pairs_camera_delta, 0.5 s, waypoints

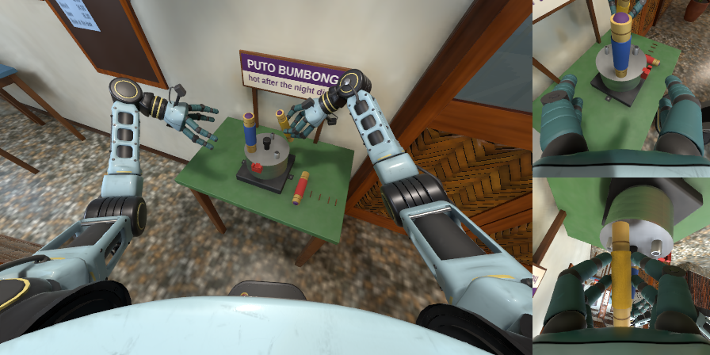R 83 -172 614, -65 28 71, -2 93 -38, 24, tips 19 -20 131, 19 20 131, -19 21 131, -19 -21 131. L -174 -159 570, 83 22 52, 14 81 -56, 112, tips 18 66 131, 19 -66 131, -19 -66 131, -19 66 131. Camera 628, 0 -57 -82

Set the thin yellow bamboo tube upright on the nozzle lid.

R: position x=-37 y=-36 z=+4 rotation rx=-6.9 ry=-6.1 rz=+21.0 grip=+1 index index_x=+0 index_y=+0 index_z=+0 middle middle_x=+0 middle_y=-11 middle_z=-3 ring ring_x=+0 ring_y=+11 ring_z=-3 | L: position x=+1 y=+0 z=+0 rotation rx=-0.2 ry=-0.3 rz=+0.6 thumb thumb_x=+0 thumb_y=+0 thumb_z=+0 index index_x=+0 index_y=+0 index_z=+0 middle middle_x=+0 middle_y=+0 middle_z=+0 ring ring_x=+0 ring_y=+0 ring_z=+0
